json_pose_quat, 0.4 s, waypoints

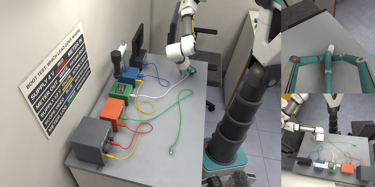R 169 -324 808, -52 -31 -80, -11 95 -30, 10, tips 0 -6 198, 4 6 195, 18 -10 179. Base. Camera 624 592 1635, -12 -69 -71, -99 16 0
{"arm": {"position": [0.169, -0.324, 0.808], "rotation": [0.274, 0.011, -0.948, 0.161], "gripper": 0.010, "thumb": [0.000, -0.006, 0.198], "index": [0.004, 0.006, 0.195], "middle": [0.018, -0.010, 0.179]}, "base": [0.000, 0.000, 0.000]}

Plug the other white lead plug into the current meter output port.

{"arm": {"position": [0.170, -0.323, 0.819], "rotation": [0.274, 0.015, -0.948, 0.162], "gripper": 0.006, "thumb": [0.000, 0.001, 0.196], "index": [-0.005, -0.005, 0.190], "middle": [0.017, -0.010, 0.179]}}
